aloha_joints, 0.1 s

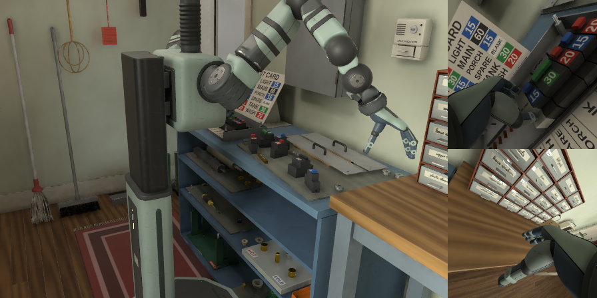R joints 140 5 -78 121 -49 3 -3, 343 -537 247, 0 0 -100, 77 -64 0, 81, tips 13 -10 103, 18 89 104, 3 90 105, -11 90 102. L joints 129 56 -17 79 -17 -14 -57, 477 547 59, 0 1 -100, -100 8 0, 26, tips 12 -12 104, 12 -63 105, 5 -38 53, -9 -36 47. Torso joints 753. Base. Camera -434 -1141 566, 44 83 -33, 89 -47 1
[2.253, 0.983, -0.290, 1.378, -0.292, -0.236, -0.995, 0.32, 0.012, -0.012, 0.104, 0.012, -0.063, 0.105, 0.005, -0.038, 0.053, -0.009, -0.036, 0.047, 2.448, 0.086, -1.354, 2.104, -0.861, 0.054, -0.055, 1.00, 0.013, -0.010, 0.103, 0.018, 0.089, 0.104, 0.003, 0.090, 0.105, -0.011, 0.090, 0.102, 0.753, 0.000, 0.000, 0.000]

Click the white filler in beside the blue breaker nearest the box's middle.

[2.258, 0.984, -0.298, 1.387, -0.293, -0.234, -0.998, 0.32, 0.012, -0.012, 0.104, 0.012, -0.064, 0.105, 0.005, -0.038, 0.053, -0.009, -0.035, 0.048, 2.451, 0.085, -1.357, 2.106, -0.863, 0.052, -0.057, 1.00, 0.013, -0.010, 0.103, 0.018, 0.089, 0.104, 0.003, 0.090, 0.105, -0.011, 0.090, 0.102, 0.753, 0.000, 0.000, 0.000]
